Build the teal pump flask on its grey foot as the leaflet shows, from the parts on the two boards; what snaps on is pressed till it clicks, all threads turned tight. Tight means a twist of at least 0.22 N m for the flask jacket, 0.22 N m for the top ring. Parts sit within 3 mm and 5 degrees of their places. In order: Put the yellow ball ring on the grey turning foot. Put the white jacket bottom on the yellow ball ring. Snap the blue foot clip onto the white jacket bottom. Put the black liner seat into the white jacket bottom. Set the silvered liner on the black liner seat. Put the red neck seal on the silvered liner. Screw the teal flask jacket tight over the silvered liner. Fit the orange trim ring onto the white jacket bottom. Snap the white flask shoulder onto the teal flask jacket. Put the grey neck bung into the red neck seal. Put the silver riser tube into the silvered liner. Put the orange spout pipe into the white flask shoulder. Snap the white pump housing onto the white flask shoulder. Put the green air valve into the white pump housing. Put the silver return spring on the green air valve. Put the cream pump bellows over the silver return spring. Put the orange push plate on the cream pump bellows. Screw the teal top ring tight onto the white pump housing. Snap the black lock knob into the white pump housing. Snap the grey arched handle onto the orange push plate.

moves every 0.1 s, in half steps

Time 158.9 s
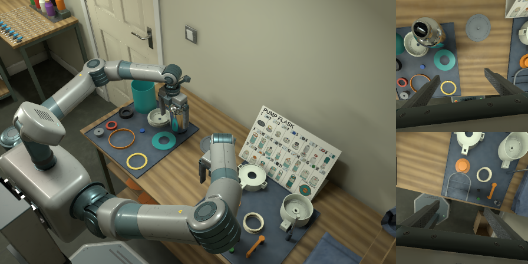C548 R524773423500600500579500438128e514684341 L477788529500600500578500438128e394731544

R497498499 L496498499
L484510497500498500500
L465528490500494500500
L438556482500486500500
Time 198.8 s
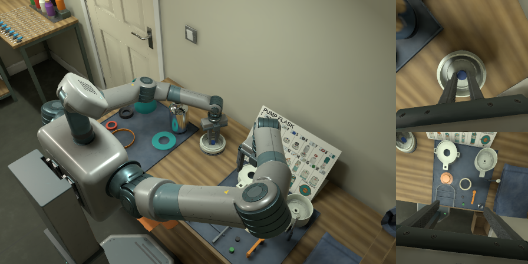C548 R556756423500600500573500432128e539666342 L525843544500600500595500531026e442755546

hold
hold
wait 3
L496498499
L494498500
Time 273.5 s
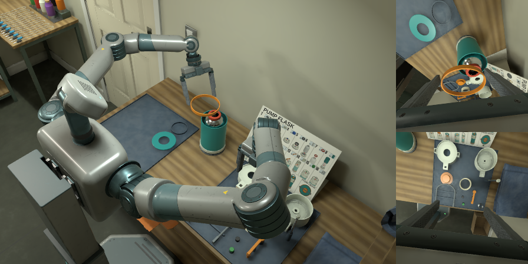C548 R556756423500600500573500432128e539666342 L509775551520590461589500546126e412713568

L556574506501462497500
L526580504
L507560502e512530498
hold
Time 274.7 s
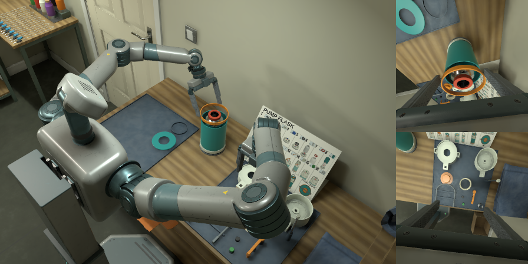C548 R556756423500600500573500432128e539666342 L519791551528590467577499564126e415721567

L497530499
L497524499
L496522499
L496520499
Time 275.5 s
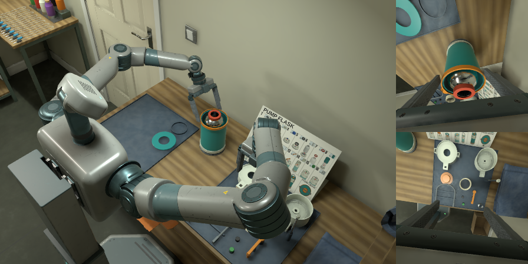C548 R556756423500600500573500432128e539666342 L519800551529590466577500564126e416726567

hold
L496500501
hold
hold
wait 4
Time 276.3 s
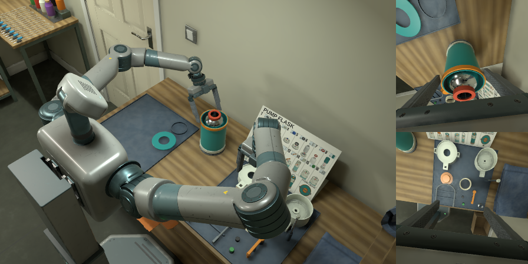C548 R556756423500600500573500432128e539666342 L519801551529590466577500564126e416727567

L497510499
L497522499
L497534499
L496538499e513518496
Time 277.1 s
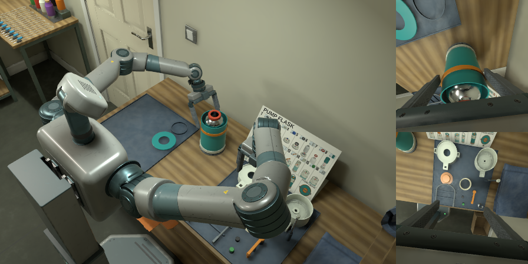C548 R556756423500600500573500432128e539666342 L519811551529590466577500564126e417732566

L496540499
L497540499
L497540499
L497540499
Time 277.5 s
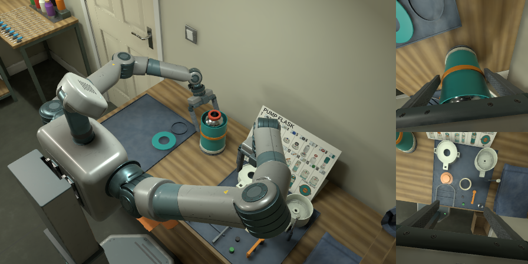C548 R556756423500600500573500432128e539666342 L519818551529590466577500564126e417736566

L496540499
L496538501
L496538501
L497540499
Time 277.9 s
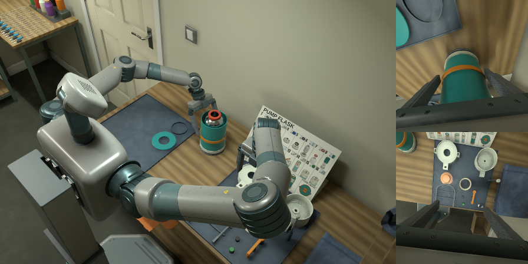C548 R556756423500600500573500432128e539666342 L519824551529590466577500564126e418740565

L497540499
L497540499e512522490
L496540501
L498538501
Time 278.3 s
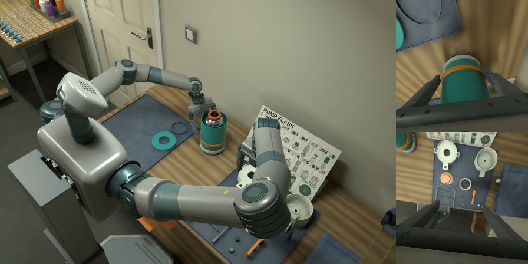C548 R556756423500600500573500432128e539666342 L519832551529590466577500564126e419744564

L497538499
L497536499
L496532499
L496526501
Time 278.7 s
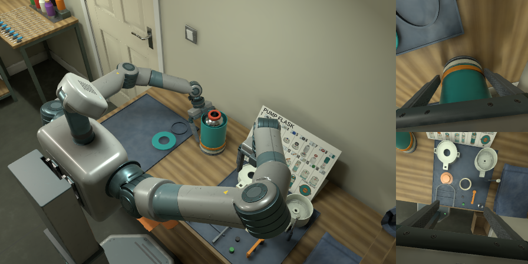C548 R556756423500600500573500432128e539666342 L519837551529590466577500564126e420748562

L496518501
hold
L497502499
hold
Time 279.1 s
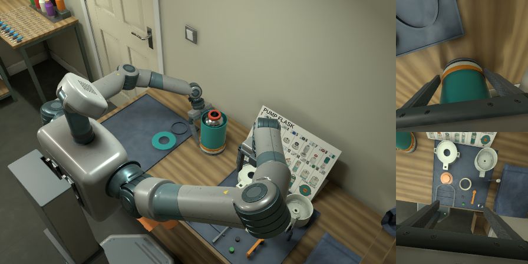C548 R556756423500600500573500432128e539666342 L519840551529590466577500564126e420750562

hold
hold
R499498498
R501496496502502499500
R506496492502504499500
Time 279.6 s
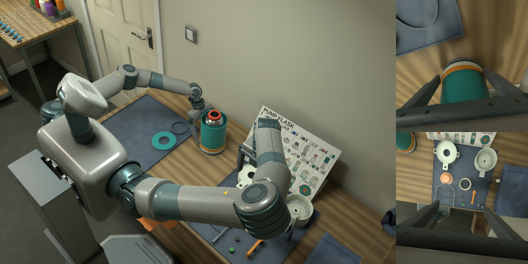C548 R556756422500600500573500431128e539666342 L519840551529590466577500564126e420750562

R509494489504506499500
R514494485506508498500
R517494482506508498500
R523494480508510500500
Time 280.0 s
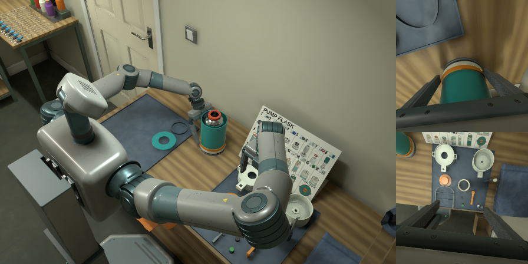C548 R559755420500600503570502428128e538669337 L519840551529590466577500564126e420750562

R526494477508512500500
R528496475508514500500
R529498472510514499500
R531500472511516501500
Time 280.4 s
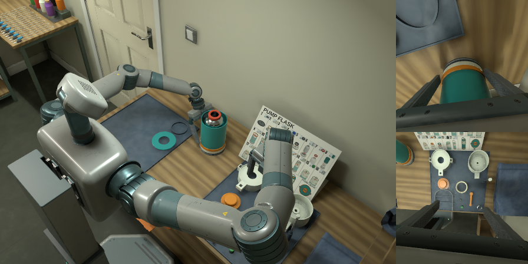C548 R564755416501600509564506424128e538675331 L519840551529590466577500564126e420750562

R532504469513516500500
R535508470513516502500
R535512470513516502500
R534516475514516504500
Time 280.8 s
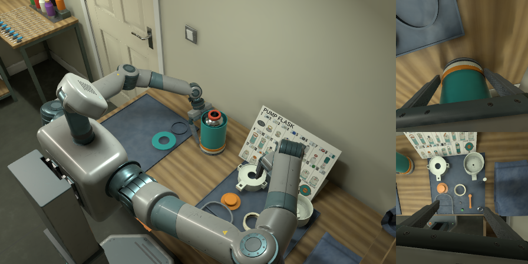C548 R570756412500599516558513419128e537684322 L519840551529590466577500564126e420750562

R533520477514516504500
R530524482514514506500e507578469
R530528489516514505500e510590472
R528534496516512505500e518598484
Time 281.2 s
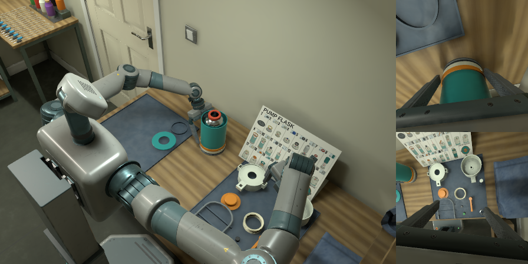C548 R576761409498597526549523416128e537697316 L519840551529590466577500564126e420750562

R526538504515510508500e520598490
R524542516515508508500e526600502
R521542527513506508500e531606511
R518544538513504508500e536608522
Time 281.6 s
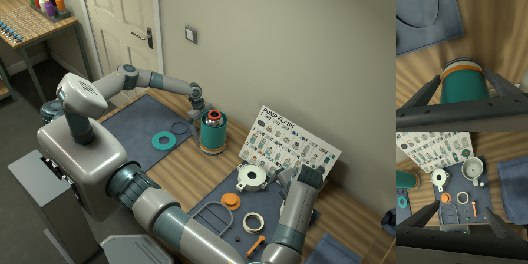C548 R581768411495594534544532416128e540711315 L519840551529590466577500564126e420750562

R513542548513502508500e538604536
R512540559511500507500e543604545
R509536570511498507500e544598555
R507532582508494506500e549588571
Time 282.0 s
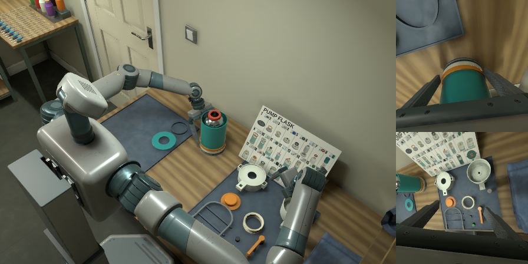C548 R583774419491592539542539418128e546727321 L519840551529590466577500564126e420750562

R504526593508492506500e550578581
R500518602508490504500e551566591
R498512607505488503500e551550597
R492506609502486499500e548542600
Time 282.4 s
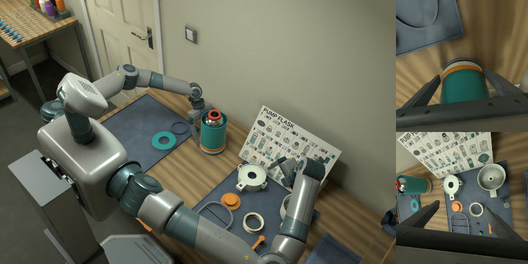C548 R584778437485589542546544423128e554738334 L519840551529590466577500564126e420750562

R486502611499486498500e548526607
R482498612499484496500e545518612
R477494610497484497500e541506613
R474492606494482495500e537496614
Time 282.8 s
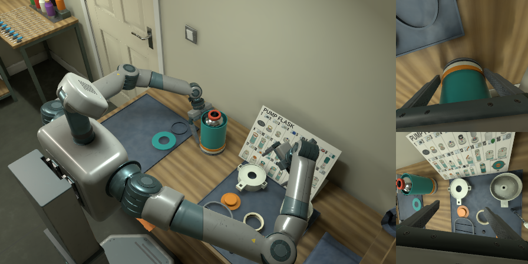C548 R582779453483590540552543426128e561741351 L519840551529590466577500564126e420750562

R470492599491482497500e534480611
R465492590488482495500e531474612
R465492582486484494500e526464603
R464492574485484492500e520460598
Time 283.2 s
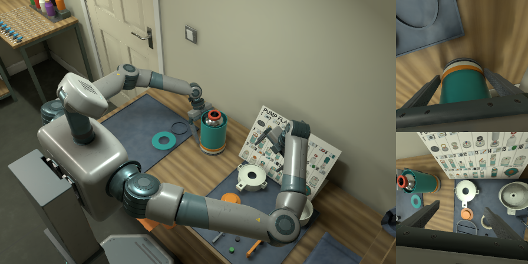C548 R577778470481593531561536430128e566738368 L519840551529590466577500564126e420750562

R468492564482484491500e516454598
R471490555482486491500e511450591
R475488548482486489500e508448586
R479486540482488489500e506448580
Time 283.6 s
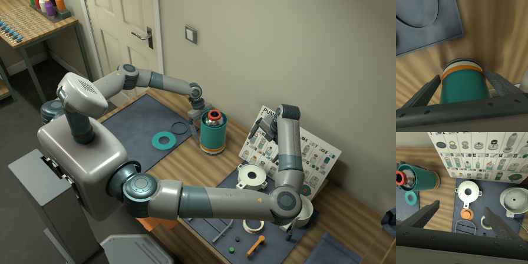C548 R573777479484597520569526432128e568730382 L519840551529590466577500564126e420750562

R483484534483490486500e500446575
R488482529483492486500e498448568
R491482524485494486500e496450562
R493480519486494488500e494452556
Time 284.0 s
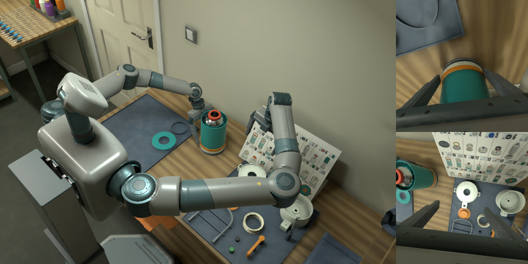C548 R571774484490599510573514433128e568721392 L519840551529590466577500564126e420750562

R497482516486494488500e492450549
R497482511488496489500e492456542
R499482511490498488500e492464542
R500482508491498490500e492468534
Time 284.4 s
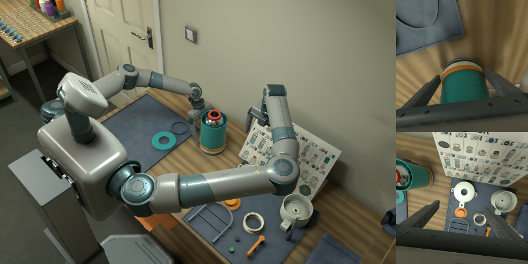C548 R571772486496600504575505434128e567713398 L519840551529590466577500564126e420750562

R502484506493498492500e493474531
R501488502494498494500e494480521
R499490503e495486518
hold
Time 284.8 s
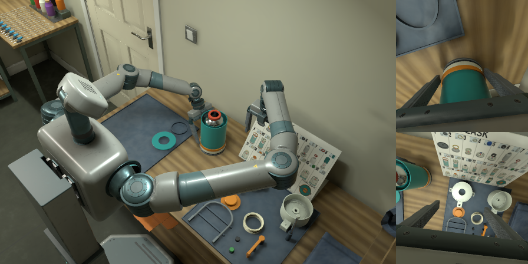C548 R572770487499600500576501435128e566709401 L519840551529590466577500564126e420750562

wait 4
R497496499
R495494497
hold
hold
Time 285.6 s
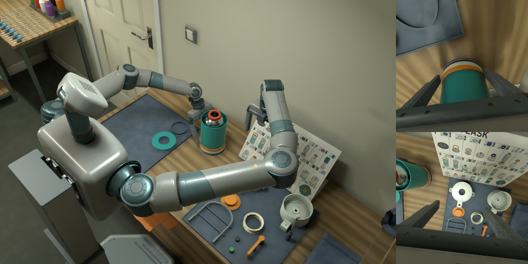C548 R571770487500600500576500435128e566709402 L519840551529590466577500564126e420750562

hold
L497498499500500500510
hold
hold
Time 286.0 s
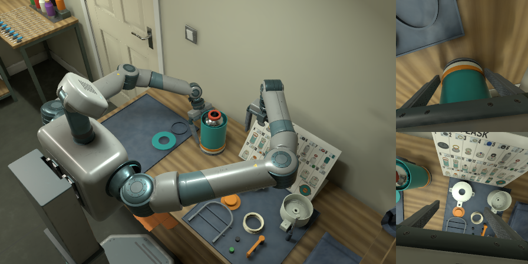C548 R571770487500600500576500435128e566709402 L519840551529590466577500564128e420750562

R497518499 L486492510
R497544499 L475484527
R497586499 L472464532
R497620499499500498500 L479442521e484466515
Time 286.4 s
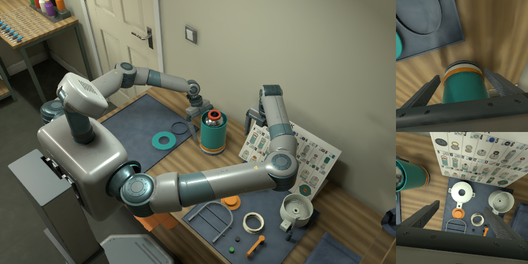C548 R571776487500600500576500435128e567712401 L517838554529590466577499564128e417749564

R496646499 L490410509e490448516
R497660499499500498484 L494378502e491428518
R497664497 L497354499e488418516
R497664497502500499470 L497340499e490414514
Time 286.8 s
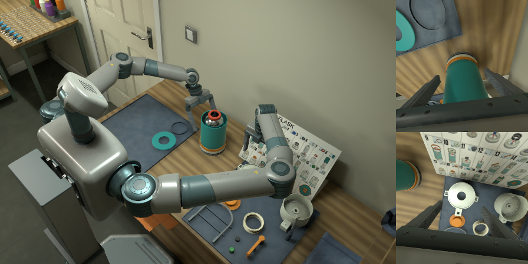C548 R571804487500600499576499435098e567724402 L516818555529590466577499564128e414738567

R497644499502500499500 L496344499e490414509
R497620499 L495354497
R497578499 L474382498501500502500
R497544499 L448414500503500503500
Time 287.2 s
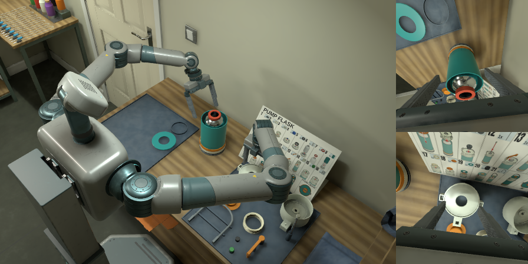C548 R571822487500600500576500435093e567734404 L515797555529590467577499564128e411724569

L406452502506500506500
L371480502509500508500
L348504503509500510500
L337518502509500510496e375488522
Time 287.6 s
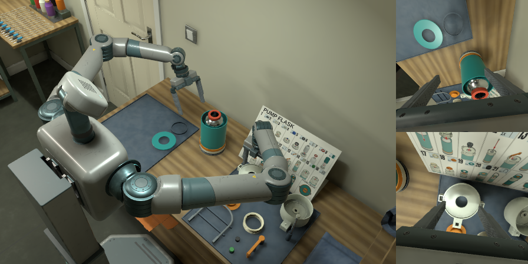C548 R571824487500600500576500435093e567735404 L494792556525593471577499564128e395718573

R497496499 L334530504509500510500e369490516
L333536502510500512490
L333540502510500512500
L333542502510500512491
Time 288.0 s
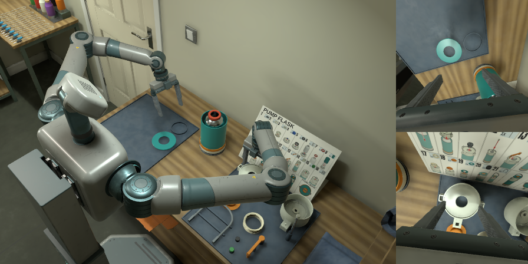C548 R571824487500600500576500435093e567736404 L471797557521595477576499564114e373717575

L335544503512500511500
L335546503512500511491e374510485
L337548502512500511500
L337548502510500512491
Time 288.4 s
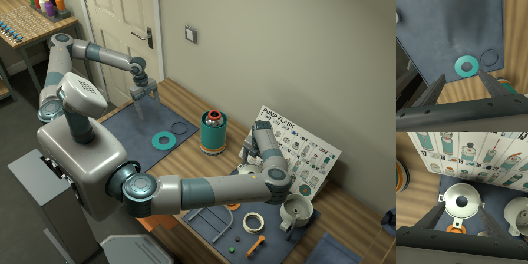C548 R571824487500600500576500435093e567736404 L441806557515598484576499565087e351719573

L339550500510500512500
L339550500510500512491
L339550502510500512500
L339550502512500511490
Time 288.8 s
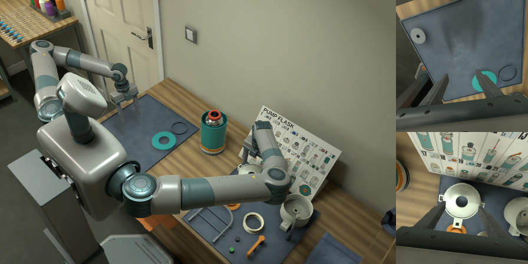C548 R571824487500600500576500435093e567736404 L415814558509599489576500565068e330723566

L339552502512500511500
L341552501512500511500
L343552501512500511500
L345552500510500512500
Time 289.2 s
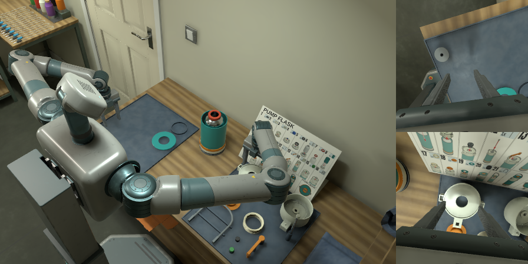C548 R571824487500600500576500435093e567736404 L390823559504600496576499565068e309728554

L362546501509500510500
L387538500509500508500
L422526499
hold
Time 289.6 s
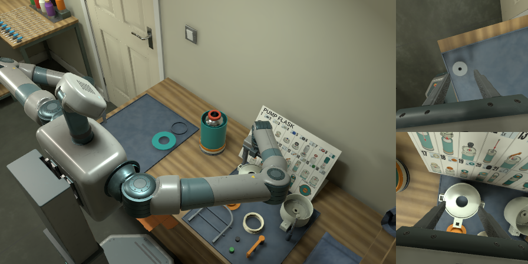C548 R571824487500600500576500435093e567736404 L373829559501600500576500565068e296729542

L483504499
hold
hold
hold
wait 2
